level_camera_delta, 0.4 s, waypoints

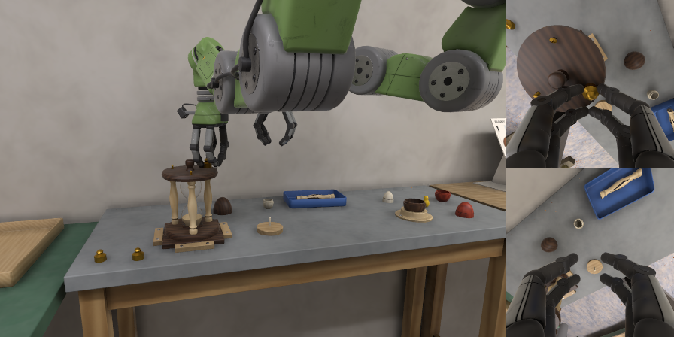R 63 107 948, -1 100 0, 95 0 -31, 32, tips 19 -24 146, 18 24 146, -18 24 146, -18 -23 146. L -107 147 829, -1 100 1, 40 0 92, 18, tips 20 18 147, 18 -16 146, -18 -8 144, -18 6 144. Base. Camera 334, 0 20 98, 100 1 0

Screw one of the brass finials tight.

R500500500500500500501t500499500i500500500m500499500r500501500 L502494500500500499513t499508499i500491500m500488502r500514502 B500500500
